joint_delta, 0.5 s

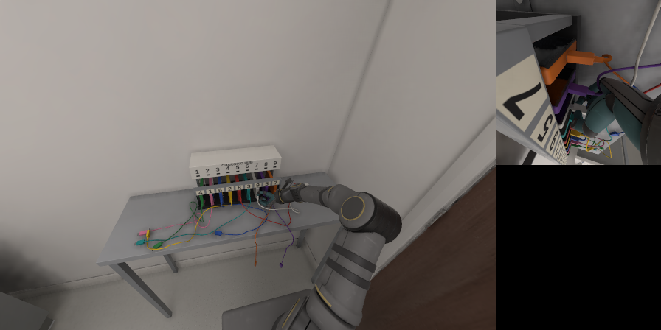R joints 57 46 43 101 39 40 80, 563 -15 917, 66 76 0, -12 11 -99, 1, tips 9 30 90, 15 48 92, 6 37 53. Torso joints 516. Base. Camera 24 141 1504, 79 -17 -59, -21 -98 0

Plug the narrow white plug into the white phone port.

R503497500502500501498499t506507497i502491495m500500500
